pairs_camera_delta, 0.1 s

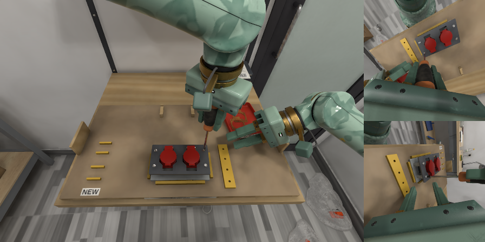R 144 53 452, -82 38 43, -57 -52 -64, 42. L 64 0 384, 0 64 77, -79 -47 39, 31. Base. Head 0 50. Camera 500, 0 -64 -77

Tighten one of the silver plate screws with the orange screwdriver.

R: position x=+0 y=+0 z=+0 | L: position x=+0 y=+0 z=+0 rotation rx=-0.1 ry=-19.7 rz=-23.3 grip=-31 | base forward=+0 left=+0 turn_left=+0.0
